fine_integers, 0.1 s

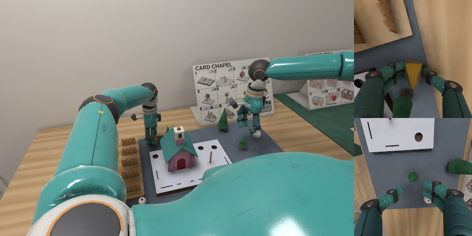R 458 -242 946, 0 0 -100, 100 -1 0, 38, tips 0 -28 145, 12 27 147, -12 27 147. L 607 117 847, 0 1 -100, 95 -33 -1, 30, tips 0 24 146, 12 -23 147, -12 -23 147. Base. Camera -69 156 1429, 80 -18 -58, -24 -97 -3
45801,-24155,94609,22273,22129,-22,3835,0,-2815,14537,1152,2729,14672,-1152,2729,14673,60688,11732,84692,-25510,-18195,-14,3047,0,2427,14573,1151,-2316,14703,-1151,-2343,14685,0,0,0

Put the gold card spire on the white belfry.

45805,-24154,94611,22273,22130,-22,3824,0,-2797,14557,1151,2787,14665,-1152,2788,14666,60693,11729,84679,-25511,-18196,-14,1329,0,776,13997,1152,-1145,14328,-1151,-1116,14315,3,1,0
